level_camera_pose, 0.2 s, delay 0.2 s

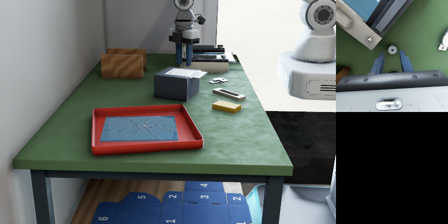R 60 351 1498, 1 100 0, 71 -1 -71, 35. Base. Camera 402, 0 34 94, 100 0 0
R515588624501600500571499429035 B500500500

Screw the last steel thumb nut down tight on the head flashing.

R515591625501600500571499429035
